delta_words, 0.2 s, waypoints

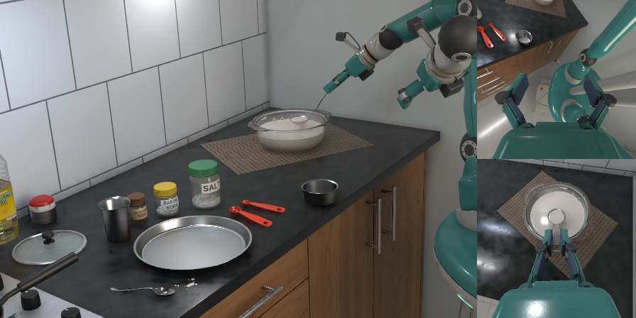R 237 518 1983, -70 65 31, 40 0 92, 13. L 341 362 1301, -1 59 80, 93 -30 23, 96. Camera 707, -2 34 94, 100 6 0

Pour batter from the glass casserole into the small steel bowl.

R right 0 tipaway 0 close 13 L right 0
